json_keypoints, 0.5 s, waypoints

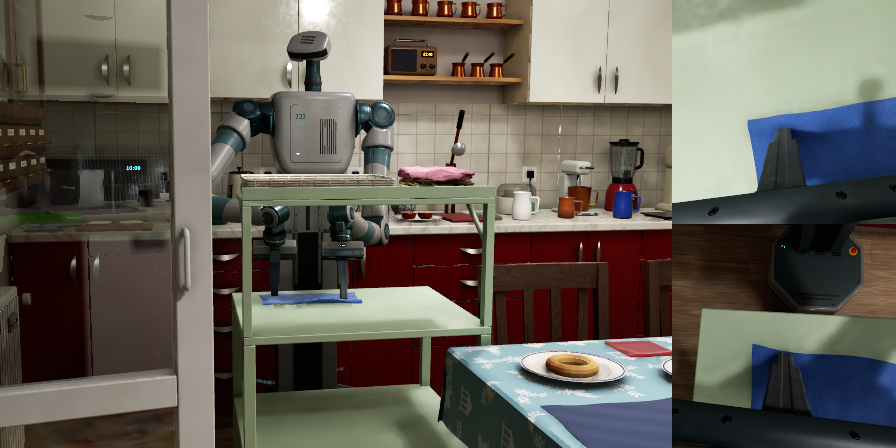R 505 -197 817, -29 3 -96, 10 99 0, 0. L 614 -1 817, 44 -5 -90, -10 -99 0, 0. Base. Camera 2793 -467 1301, -97 20 -12, 20 98 1
{"right": {"points": [539.4, -200.9, 931.4, 503.7, -207.4, 816.6, 505.8, -187.5, 816.5]}, "left": {"points": [561.8, 4.2, 925.2, 613.0, -11.4, 817.4, 615.1, 8.5, 817.3]}, "base": [0.0, 0.0, 0.000]}

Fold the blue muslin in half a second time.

{"right": {"points": [527.3, -202.8, 929.1, 490.1, -202.7, 814.5, 497.0, -181.4, 814.5]}, "left": {"points": [591.9, -5.4, 923.2, 638.2, -32.7, 815.4, 645.0, -11.3, 815.2]}, "base": [0.0, 0.1, 0.000]}
